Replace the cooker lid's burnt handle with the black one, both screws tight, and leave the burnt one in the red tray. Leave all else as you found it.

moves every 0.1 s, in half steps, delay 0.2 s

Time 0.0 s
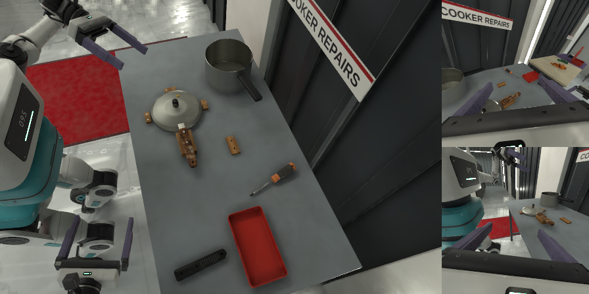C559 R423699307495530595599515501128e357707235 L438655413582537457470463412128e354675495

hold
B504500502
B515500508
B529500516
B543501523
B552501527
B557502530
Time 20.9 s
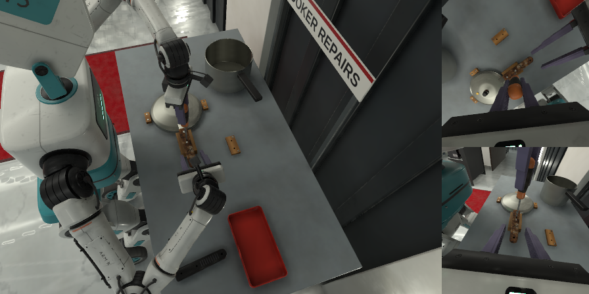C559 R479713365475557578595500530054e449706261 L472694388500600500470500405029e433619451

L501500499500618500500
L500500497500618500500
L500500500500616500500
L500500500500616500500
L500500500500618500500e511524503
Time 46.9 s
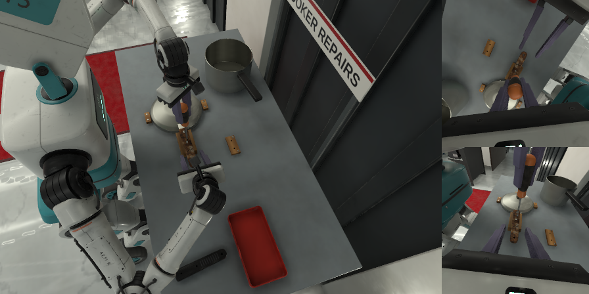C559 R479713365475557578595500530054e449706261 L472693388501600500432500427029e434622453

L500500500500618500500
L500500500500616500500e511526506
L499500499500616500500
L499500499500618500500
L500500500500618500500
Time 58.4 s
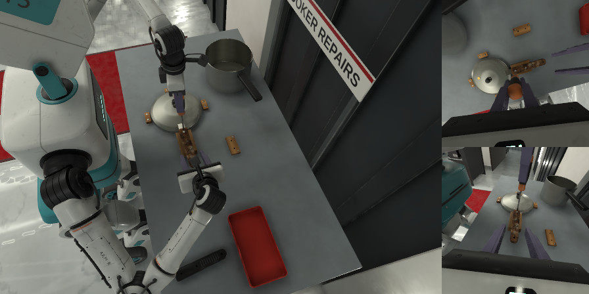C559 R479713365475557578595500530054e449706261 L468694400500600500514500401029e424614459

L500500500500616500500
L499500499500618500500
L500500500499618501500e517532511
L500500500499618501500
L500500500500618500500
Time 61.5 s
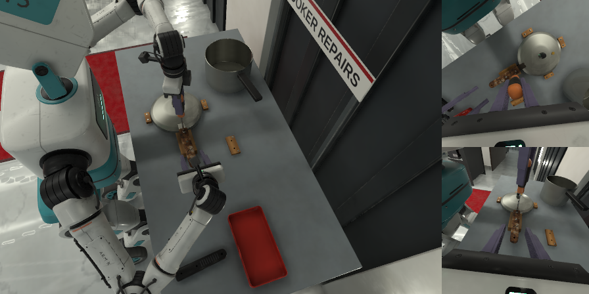C559 R479713365475557578595500530054e449706261 L468696400500600500498500600029e437641467

L500504500500386500500e489472500
L500504500500386500500
L500504500500386500500
L500504500500386500500
L500504500500386500500e484470493
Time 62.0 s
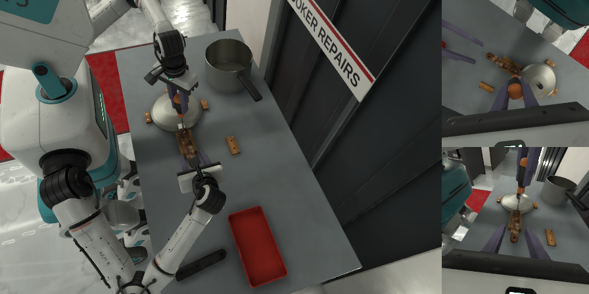C559 R479713364475557578595500530054e449706261 L468696400500600500411500545029e435634467

L500504500500386500500
L501502499500386500500
L500502497500388500500
L499502499501388499500e483464489
L500502500501386499500
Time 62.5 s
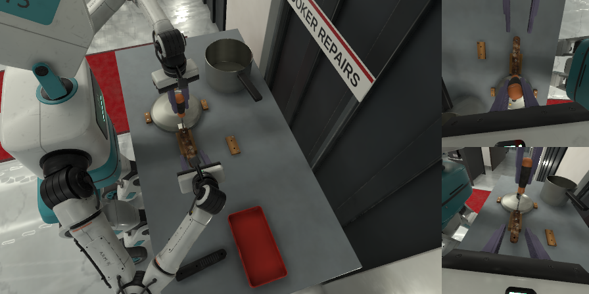C559 R479713365475557578595500530054e449706261 L468696400499600500418499443029e431627465

L500502500500386500500
L500502500500386500500e479466482
L500502500500386500500
L500502500501388499500
L500500500501396499500
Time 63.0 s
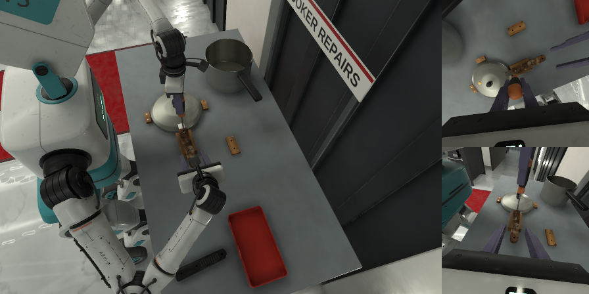C559 R479713365475557578595500530054e449706261 L468696400499600500512500401029e426617461

L500490500500434500500
L500480500500484500500
L501482499501546499500e503504506
L501492499500596500500e516522516
L501500501500616500500e521532521
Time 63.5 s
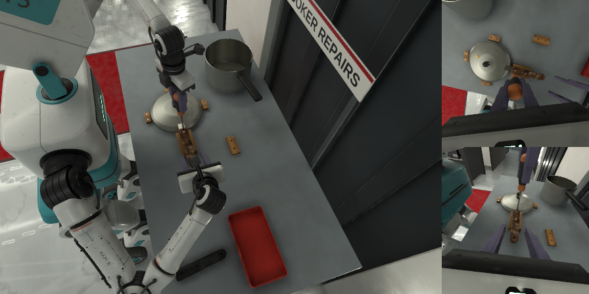C559 R479713365475557578595500530054e449706261 L468694400500600500562500421029e422611457

L501500501500616500500
L500500500500616500500
L500500500500618500500
L500500500500618500500
L500500500500618500500e516528510
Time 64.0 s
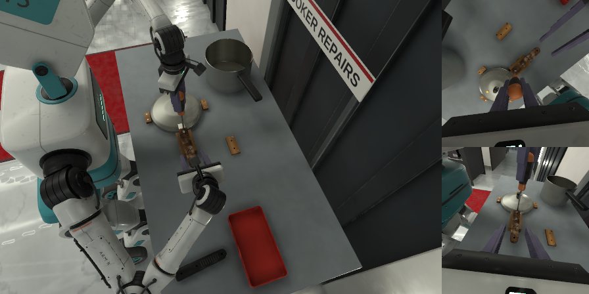C559 R479713365475557578595500530054e449706261 L468694400500600500459500409029e427619462

L500500500500618500500
L499500499500616500500
L499500499500616500500
L500500500500618500500e513526504
L500500500500618500500
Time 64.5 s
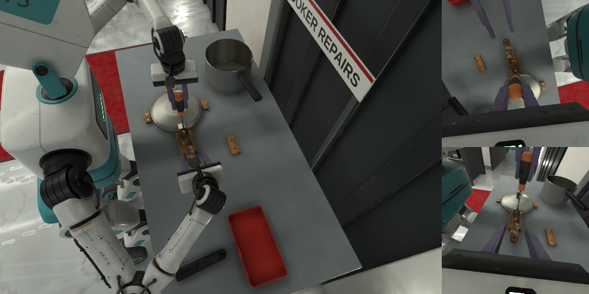C559 R479713365475557578595500530054e449706261 L468694400500600500400500496029e432629466

L500500500500618500500
L500500500501618501500
L500500500501618501500e511520497
L499504499500618500500
L499506499500618500500
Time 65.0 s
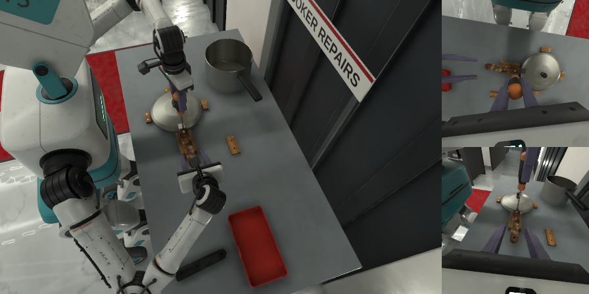C559 R479713365475557578595500530054e449706261 L468694400500600500454500589029e436637467

L500504500500618500500
L500502500500614500500
L500508500500596500500e504518504
L500516500500574500500
L500512500501542499500
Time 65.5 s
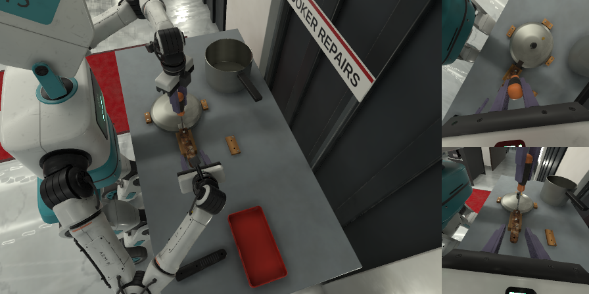C559 R479713365475557578595500530054e449706261 L468695400500600500557501582029e439644467

hold
hold
hold
L500502500500452500500
L500502500500404500500
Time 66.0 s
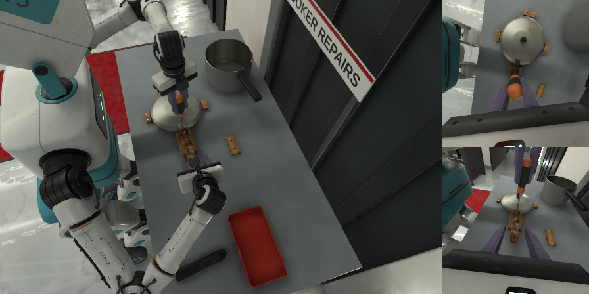C559 R479713365475557578595500530054e449706261 L468696400500600500576500564029e440646467

L500502500500386500500
L500502500499386501500e490478504
L500502500497386500500
L500502500500386500500
L500502500500386500500
